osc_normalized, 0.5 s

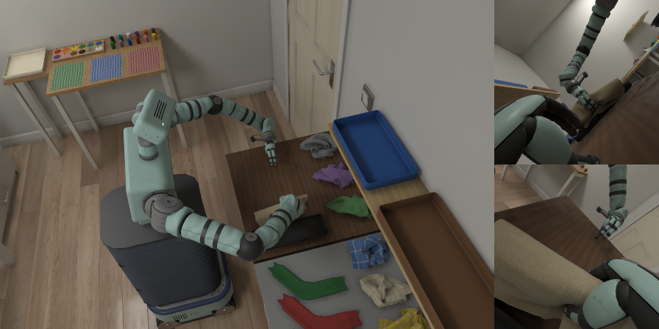R 524 -137 812, 0 0 -100, 10 99 0, 0, tips 13 36 102, 18 49 104, 4 45 103. L 547 142 802, -4 -71 -71, 4 71 -71, 37, tips 13 -15 104, 17 -64 105, 3 -64 105. Base. Camera 284 -1055 2262, 8 64 -76, 97 -22 -9

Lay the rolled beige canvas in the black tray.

[0.003, -0.207, 0.003, 0.000, 0.000, 0.000, 1.00, 0.000, 0.000, 0.000, 0.000, 0.000, 0.000, 0.000, 0.000, 0.000, 0.000, -0.002, 0.001, 0.000, 0.000, 0.000, 0.08, 0.000, 0.000, 0.000, 0.000, 0.000, 0.000, 0.000, 0.000, 0.000, 0.000, 0.000, 0.000]
